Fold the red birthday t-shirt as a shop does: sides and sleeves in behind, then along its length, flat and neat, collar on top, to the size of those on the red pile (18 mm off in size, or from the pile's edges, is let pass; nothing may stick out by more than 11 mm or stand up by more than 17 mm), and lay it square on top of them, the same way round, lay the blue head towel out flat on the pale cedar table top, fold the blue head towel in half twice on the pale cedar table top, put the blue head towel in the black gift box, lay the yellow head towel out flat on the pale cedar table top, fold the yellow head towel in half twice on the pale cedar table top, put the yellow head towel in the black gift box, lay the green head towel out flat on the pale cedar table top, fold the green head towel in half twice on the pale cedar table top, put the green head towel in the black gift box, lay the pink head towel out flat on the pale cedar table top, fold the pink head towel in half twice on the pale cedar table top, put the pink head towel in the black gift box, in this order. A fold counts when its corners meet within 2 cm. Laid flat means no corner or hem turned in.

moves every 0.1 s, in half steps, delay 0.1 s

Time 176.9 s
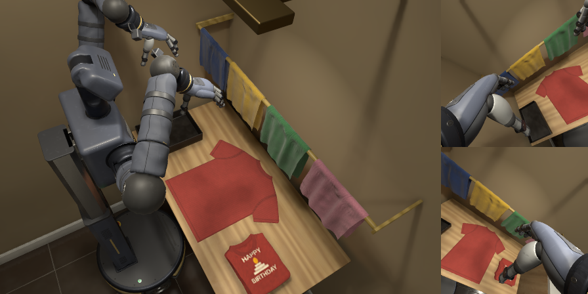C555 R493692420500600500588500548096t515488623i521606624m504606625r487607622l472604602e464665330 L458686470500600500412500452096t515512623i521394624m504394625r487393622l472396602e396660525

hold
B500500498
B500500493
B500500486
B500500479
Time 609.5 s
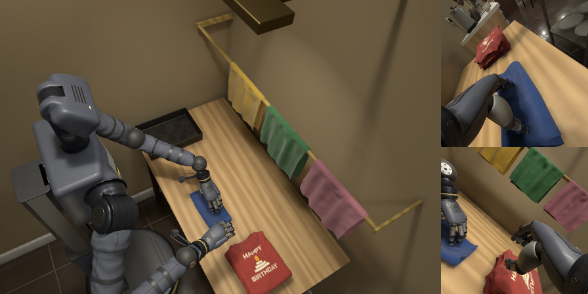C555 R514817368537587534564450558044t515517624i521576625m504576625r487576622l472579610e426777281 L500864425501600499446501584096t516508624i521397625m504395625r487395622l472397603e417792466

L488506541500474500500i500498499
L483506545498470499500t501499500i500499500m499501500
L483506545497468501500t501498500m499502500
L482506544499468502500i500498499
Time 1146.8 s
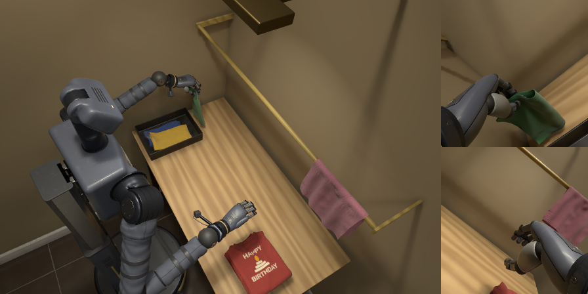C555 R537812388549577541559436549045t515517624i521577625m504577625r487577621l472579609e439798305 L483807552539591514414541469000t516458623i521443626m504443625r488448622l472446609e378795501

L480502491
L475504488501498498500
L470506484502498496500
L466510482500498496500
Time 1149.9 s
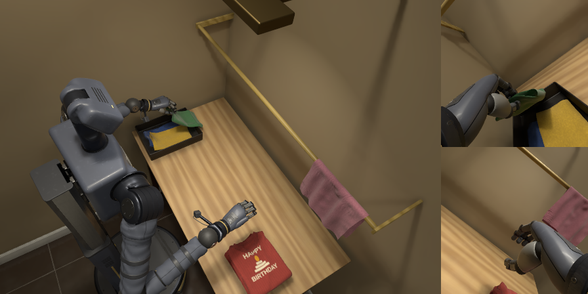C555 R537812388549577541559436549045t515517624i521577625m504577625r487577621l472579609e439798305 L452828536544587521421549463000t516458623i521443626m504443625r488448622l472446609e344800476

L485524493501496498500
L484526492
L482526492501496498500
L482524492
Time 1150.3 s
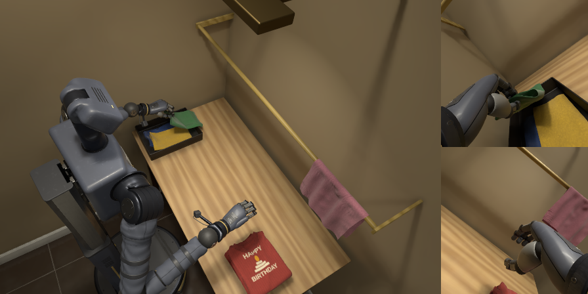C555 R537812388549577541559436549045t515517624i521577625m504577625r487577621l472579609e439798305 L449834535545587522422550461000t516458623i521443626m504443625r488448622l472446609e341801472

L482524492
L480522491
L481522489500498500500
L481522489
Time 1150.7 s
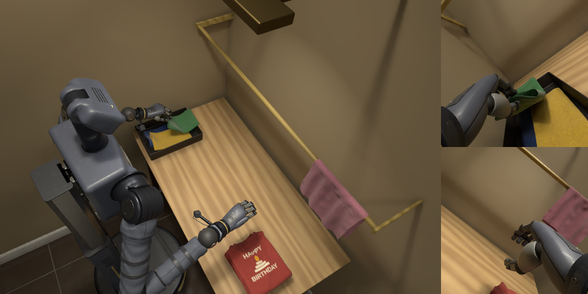C555 R537812388549577541559436549045t515517624i521577625m504577625r487577621l472579609e439798305 L445838533545586523423550461000t516458623i521443626m504443625r488448622l472446609e339799471

L478522490500498500500
L476520489
L477518487
L479516488499500502500
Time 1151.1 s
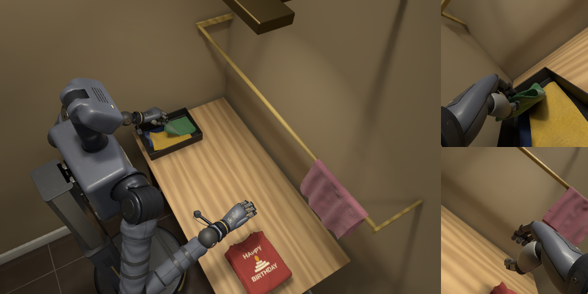C555 R537812388549577541559436549045t515517624i521577625m504577625r487577621l472579609e439798305 L440843530545586524424550460000t516458623i521443626m504443625r488448622l472446609e334797469

L478516490498500504500
L476516489498500504500
L477516487498500504500
L477516487498500504500
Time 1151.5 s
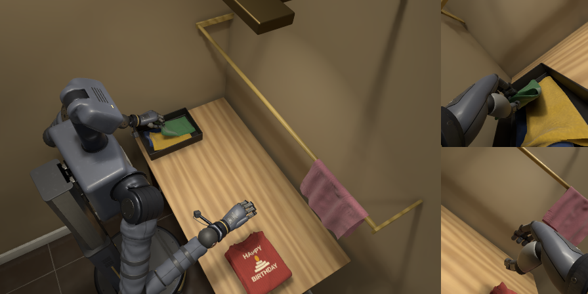C555 R537812388549577541559436549045t515517624i521577625m504577625r487577621l472579609e439798305 L435847528543588523423548459000t516458623i521443626m504443625r488448622l472446609e330794468

L477514487497500505500
L478512490497500507500
L482510492497500505500
L487506494498500504500
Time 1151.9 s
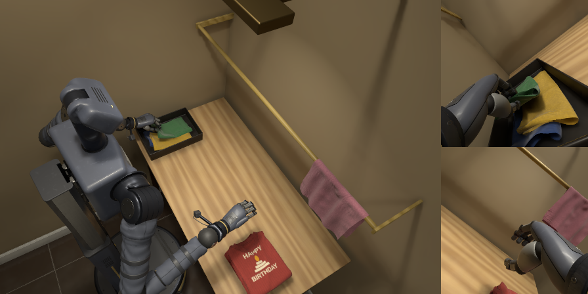C555 R537812388549577541559436549045t515517624i521577625m504577625r487577621l472579609e439798305 L431850525539589521421545458000t516458623i521443626m504443625r488448622l472446609e328793466

L492506494498500504500e499502488
L495502497e501504489
hold
hold
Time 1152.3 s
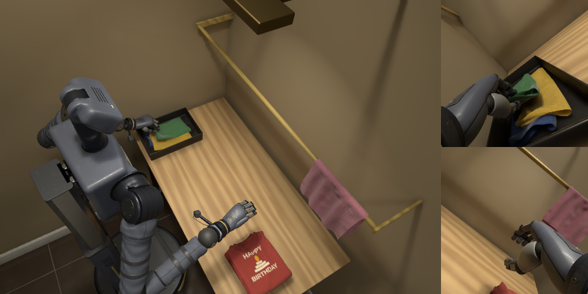C555 R537812388549577541559436549045t515517624i521577625m504577625r487577621l472579609e439798305 L429851524537591520420542458000t516458623i521443626m504443625r488448622l472446609e328793465

L500500500
hold
L498502499499500502500
L498504499496500503500
L497506496495500506500
L495508497495500511500
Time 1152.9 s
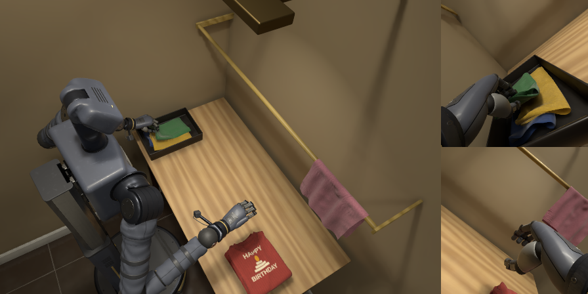C555 R537812388549577541559436549045t515517624i521577625m504577625r487577621l472579609e439798305 L429852524536591519419541457000t516458623i521443626m504443625r488448622l472446609e328793465

L495508497494500513500
L495508496492500512500
L497506496492500512500
L496504498494500513500
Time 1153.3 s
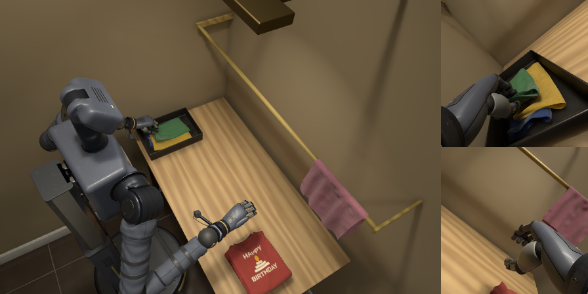C555 R537812388549577541559436549045t515517624i521577625m504577625r487577621l472579609e439798305 L427854523527595513416530455000t516458623i521443626m504443625r488448622l472446609e330796463

L498504499496500509500
L498502499497500507500
hold
hold
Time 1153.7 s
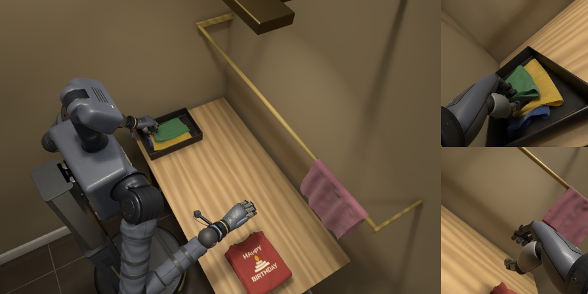C555 R537812388549577541559436549045t515517624i521577625m504577625r487577621l472579609e439798305 L426854523522597511414524454000t516458623i521443626m504443625r488448622l472446609e332797462

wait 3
L501498503499500502500t500491497i500508497m500503499r500499499l500499500
Lt500501500i500502499m500499500r500495500l500495500
L504496502499500502500t499507501i500498500m500497500r500493500l500493500
L502496501498500504500t499509501i500496500m500496500r500493500l500493500
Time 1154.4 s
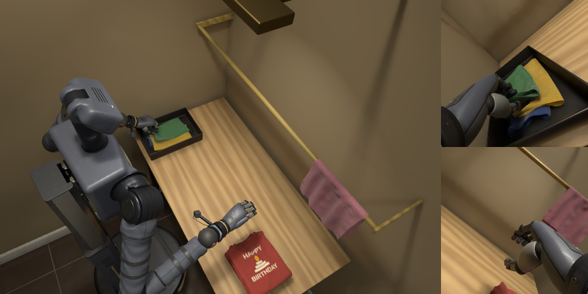C555 R537812388549577541559436549045t515517624i521577625m504577625r487577621l472579609e439798305 L427854523521597511414523454002t516460623i521443625m504443625r488445622l472443609e332797463

L502496501t499510501i500494500m500495500r500494500l500493500
L502496501498500504500t500505500i500496500r500496500
Lt500504500i500496500m500496500r500495500l500495500
L500498500498500504500t500503500i500497500m500496500r500496500l500496500
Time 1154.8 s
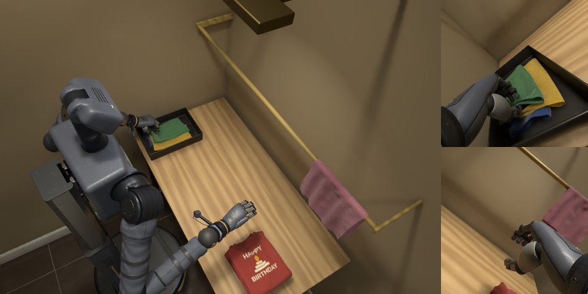C555 R537812388549577541559436549045t515517624i521577625m504577625r487577621l472579609e439798305 L427853523518598509414521454017t515469624i521437625m504437625r488438622l472435609e333798464

L498498499t500505500i500495500m500495500r500495500l500495500
L498496499498500504500
L496498498t500505500i500495500m500496500r500495500l500495500
L495498497498500504500m500497500
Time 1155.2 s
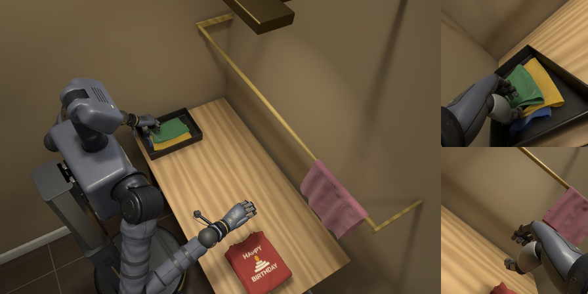C555 R537812388549577541559436549045t515517624i521577625m504577625r487577621l472579609e439798305 L427853523516598508413518454026t515474624i521432625m504432625r487432622l472430609e333798464

L491498496t500505500i500495500m500495500r500495500l500495500
L491494496498500504500
L490490493t500504500i500496500m500496500r500496500l500496500
L489486495498500504500
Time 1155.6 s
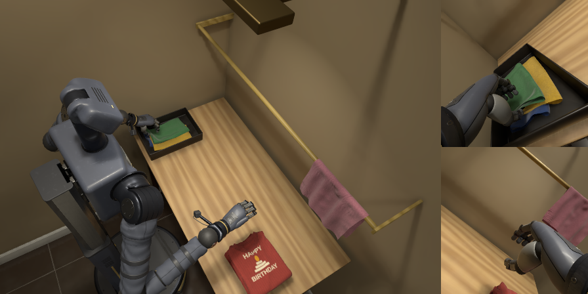C555 R537812388549577541559436549045t515517624i521577625m504577625r487577621l472579609e439798305 L425852522514599507413516454036t515478624i521428625m504428625r487427622l472425609e332797464

L491482496
L496480498
L498482499
L500480500
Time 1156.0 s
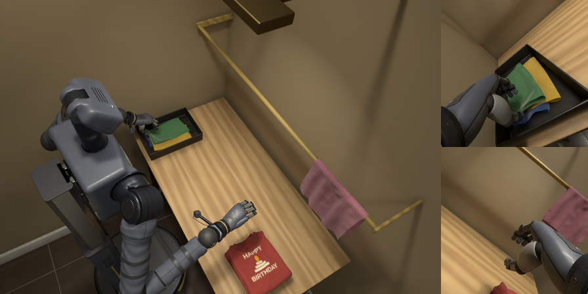C555 R537812388549577541559436549045t515517624i521577625m504577625r487577621l472579609e439798305 L423848521513599507413514453040t514481624i521425625m504425625r487425622l472423609e330795464

L500480500
L500480500t501501500i500499500m500499500r500499500l500499500
L500486500
L500490500
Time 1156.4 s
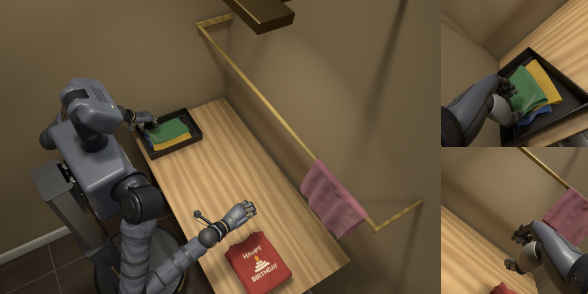C555 R537812388549577541559436549045t515517624i521577625m504577625r487577621l472579609e439798305 L423844521513599507413514453041t515481624i521425625m504425625r487424622l472422609e329794464

hold
hold
hold
L502492501
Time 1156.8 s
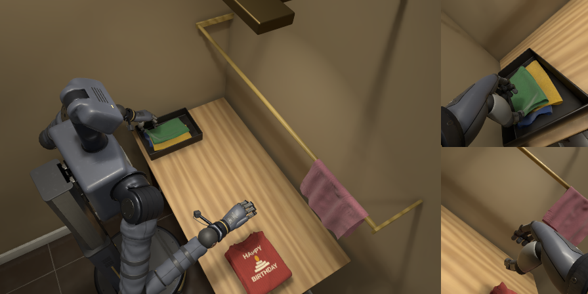C555 R537812388549577541559436549045t515517624i521577625m504577625r487577621l472579609e439798305 L423843521513599507413514453042t515481624i521425625m504425625r487424622l472422609e329794464

L502482501t500501500e504502502
L505470503499502502500
L509464504i500499500m500499500r500499500l500499500
L516460508498500504500t500501500
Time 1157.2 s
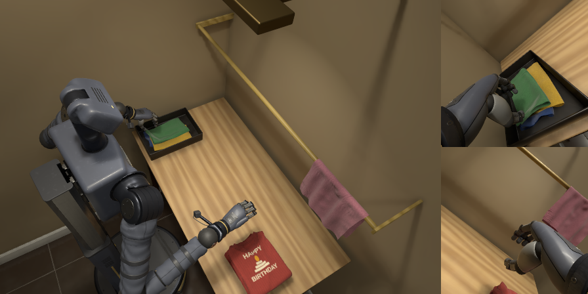C555 R537812388549577541559436549045t515517624i521577625m504577625r487577621l472579609e439798305 L424837522512599506412513454043t515482624i521424625m504424625r487424622l472422609e330794467

L522462510
L533466513498500504500
L542472515497500505500t500501500i500499500m500499500r500499500l500499500
L549476518497500507500
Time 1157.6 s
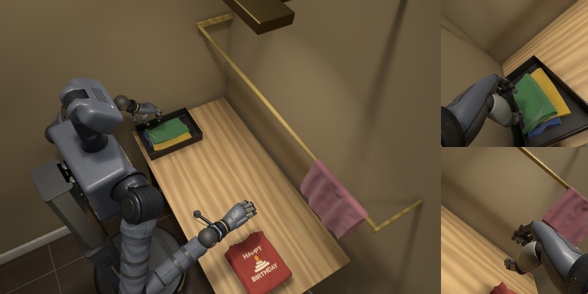C555 R537812388549577541559436549045t515517624i521577625m504577625r487577621l472579609e439798305 L430831524509599505412511454044t515483624i521424625m504424625r487423622l472421609e333795472

L554480521497500507500
L555484519497500505500
L553488518497500505500
L553490518497500505500
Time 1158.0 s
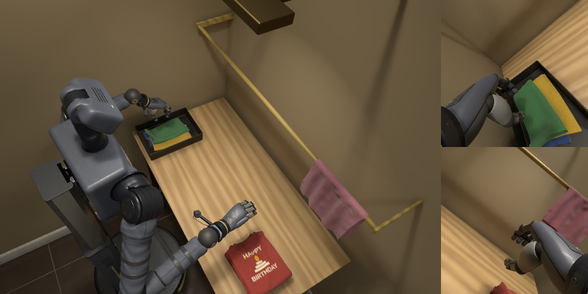C555 R537812388549577541559436549045t515517624i521577625m504577625r487577621l472579609e439798305 L442827529504600502412504453045t515483624i521423625m504423625r487422622l472420609e348798485

L553492518497500505500
L553494518496500505500
L551496517496500505500
L546496515498500504500
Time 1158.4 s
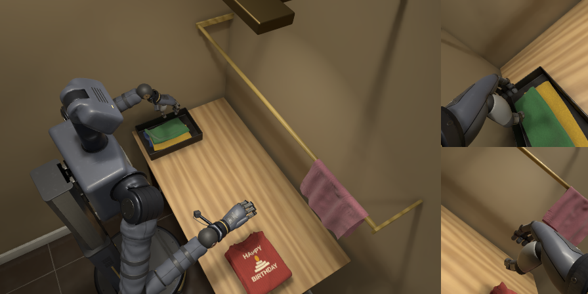C555 R537812388549577541559436549045t515517624i521577625m504577625r487577621l472579609e439798305 L452826532500600500412500453045t515483624i521423625m504423625r487422622l472420609e358798491

L541498512498500504500
L529498509
L521498507499500502500
L510500502
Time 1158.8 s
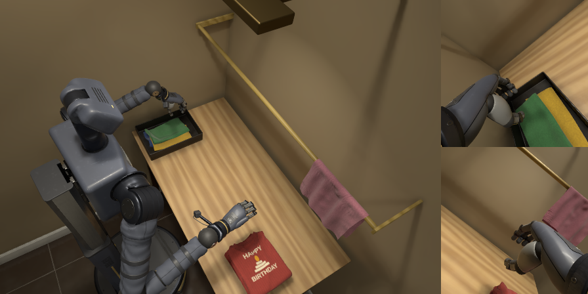C555 R537812388549577541559436549045t515517624i521577625m504577625r487577621l472579609e439798305 L460825535497600498412496453045t515483624i521423625m504423625r487422622l472420609e369798496

hold
hold
hold
hold
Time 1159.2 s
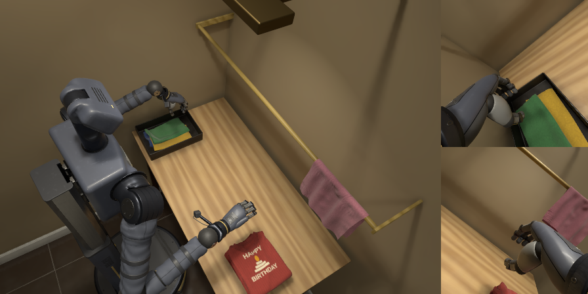C555 R537812388549577541559436549045t515517624i521577625m504577625r487577621l472579609e439798305 L460825535497600498412496453045t515483624i521423625m504423625r487422622l472420609e369798496

hold
hold
L499500502
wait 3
B500500497
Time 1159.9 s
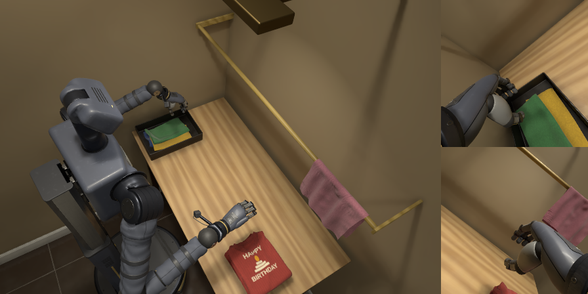C555 R537812388549577541559436549045t515517624i521577625m504577625r487577621l472579609e439798305 L460825535497600498412496453045t515483624i521423625m504423625r487422622l472420609e369798496

B500500487
B500500473
R501500498 L502500496 B500500458
R500500496 L504500497500502500500 B500500446
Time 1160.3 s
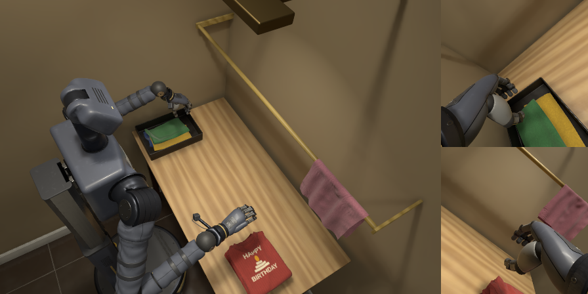C555 R537812379552577537562436545045t515517624i521577625m504577625r487577621l472579609e433798303 L470825531497600499409497460045t515483624i521423625m504423625r487422622l472420609e377798498

L504500497 B500500436
B500500430
B500500426
B500500425
